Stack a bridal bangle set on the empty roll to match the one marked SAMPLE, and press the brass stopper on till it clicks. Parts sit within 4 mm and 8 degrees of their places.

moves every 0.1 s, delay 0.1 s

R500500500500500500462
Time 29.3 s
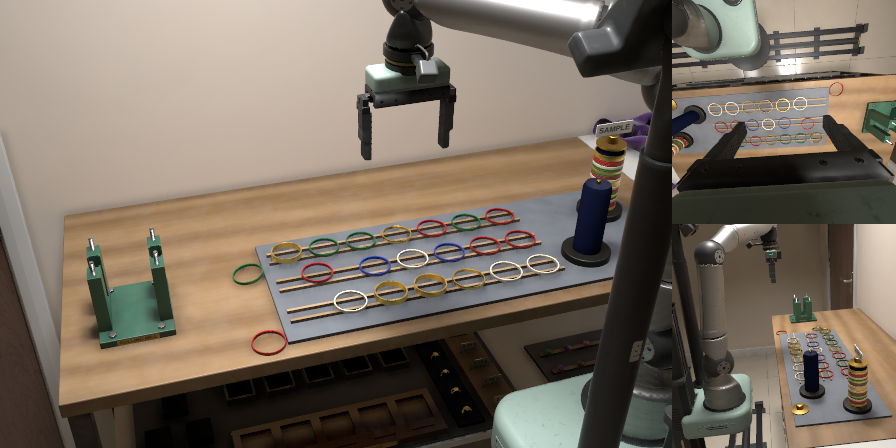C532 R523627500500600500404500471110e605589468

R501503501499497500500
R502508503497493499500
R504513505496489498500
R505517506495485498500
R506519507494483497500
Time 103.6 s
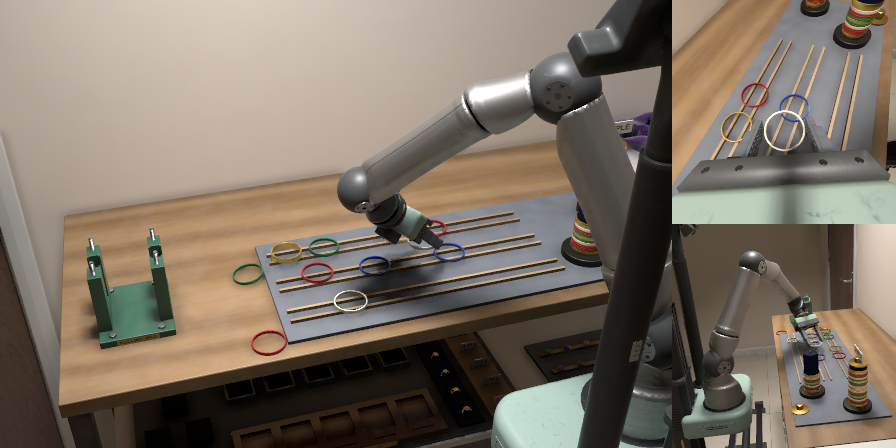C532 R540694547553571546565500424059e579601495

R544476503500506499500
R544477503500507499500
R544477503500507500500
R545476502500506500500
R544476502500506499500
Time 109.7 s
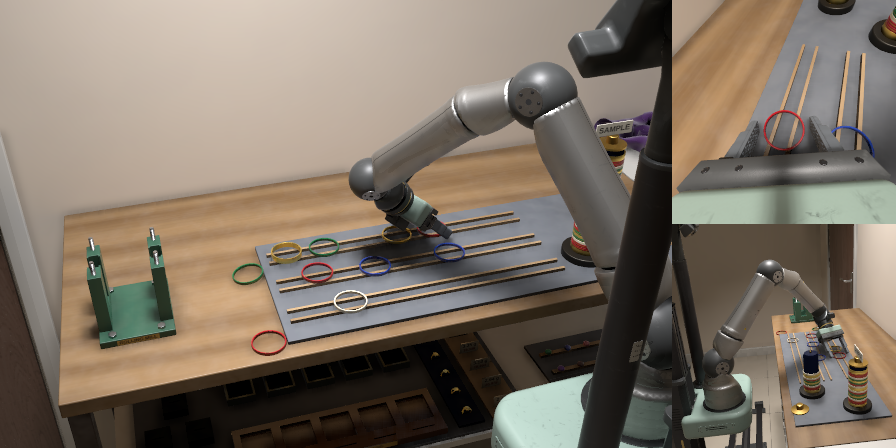C532 R546707573557570542560500420072e574611510

hold
hold
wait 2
R500500501500500501495
hold
hold
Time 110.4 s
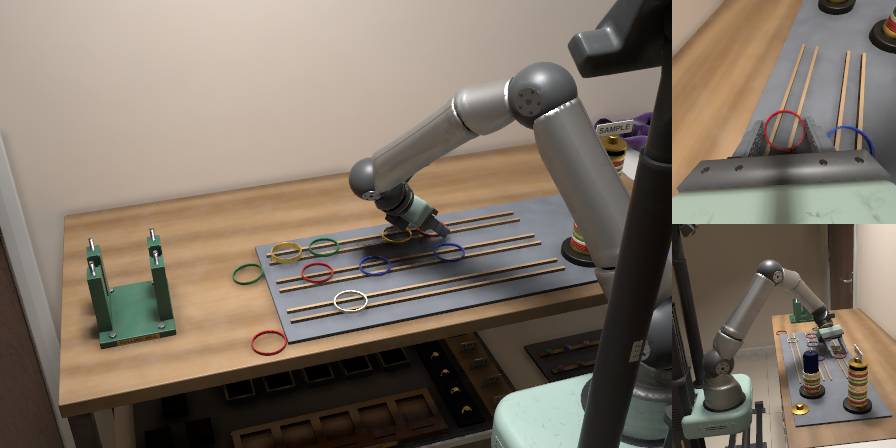C532 R546707573557571542560500420059e574611510

hold
R502488499
R505475498
R515467495500502500500
R526464492500504499500
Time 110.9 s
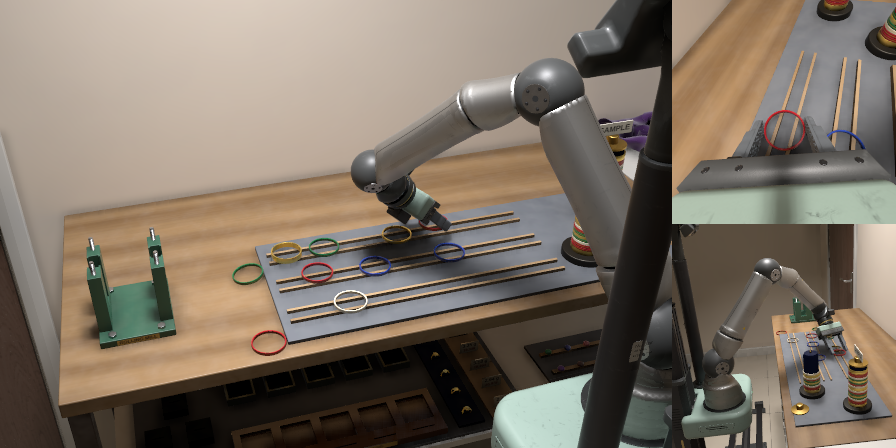C532 R547701573556571542560501420059e577608508

R535466489500505499500
R540471488499505500500
R543473488499505500500
R543472487500506500500
R542473487500506499500
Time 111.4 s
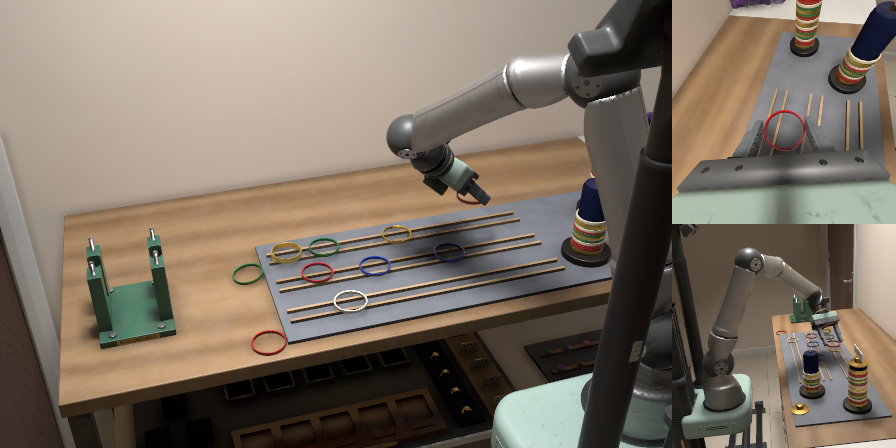C532 R566683567560571537553500415059e591597495

R542473487500505499500
R542473487500505500500
R543474487500506500500
R545479487500505499500
R547485486500505499500
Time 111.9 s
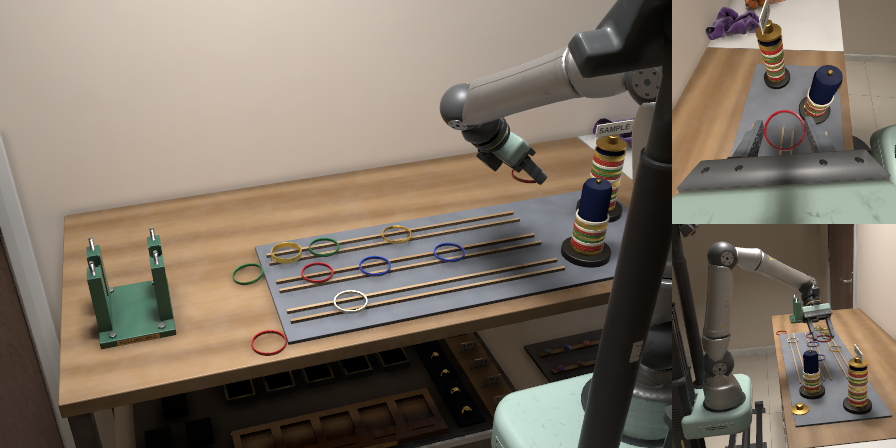C532 R590668560563571531544501410059e605590478

R547493485500505500500
R545500486499504500500
R537503489
R525504493500502500500
R512503497
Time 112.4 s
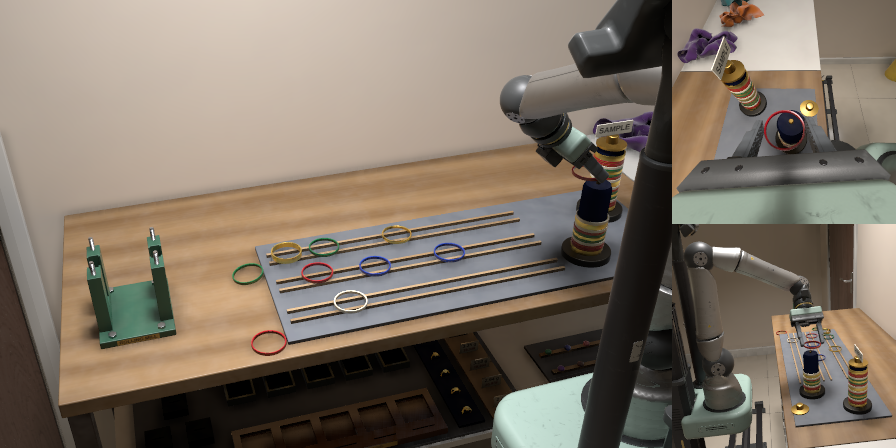C532 R614665552565571526537500407059e614589463

R504501499
hold
hold
R499508501
R500516501
